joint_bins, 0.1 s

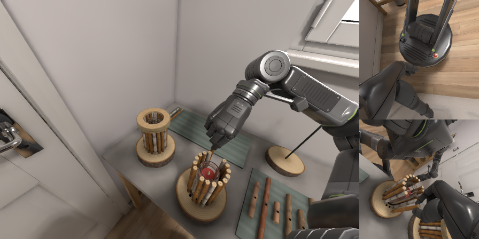R joints 107 78 -73 121 140 -87 -72, 317 -242 988, 15 14 -98, -50 87 5, 1, tips 16 35 124, 16 57 126, 7 45 63, -10 42 56, -22 42 51. L joints 12 62 -43 138 51 -85 -54, 220 262 640, 16 45 -88, 38 79 48, 96, tips 15 12 123, 21 -106 124, 4 -106 125, -13 -107 122, -28 -104 102. Torso joints 180. Base. Head -24 32. Camera 157 -37 1270, 67 -35 -65, -40 -91 7

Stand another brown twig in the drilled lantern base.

128 129 128 132 127 127 132 0 128 128 128 128 128 128 128 128 128 128 128 128 128 128 128 128 128 128 128 128 128 128 255 128 128 128 128 128 128 128 128 128 128 128 128 128 128 128 128 128 128 128 128 128
